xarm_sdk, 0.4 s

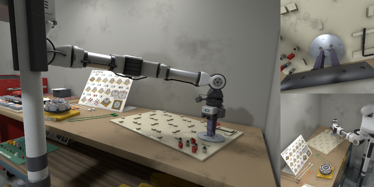R 629 -566 31, 0 0 -100, 93 -38 0, 20. Base. Camera -174 -592 299, 90 42 -14, 43 -90 4
arm.set_servo_cartesian([629.1, -565.9, 31.0, 179.8, -0.1, 67.7])
arm.set_gripper_position(155)
base.move(0.0, 0.0, 0.0)

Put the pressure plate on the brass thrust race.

arm.set_servo_cartesian([628.6, -562.5, 64.2, 179.8, -0.1, 68.2])
arm.set_gripper_position(68)
base.move(0.1, 0.0, 0.0)
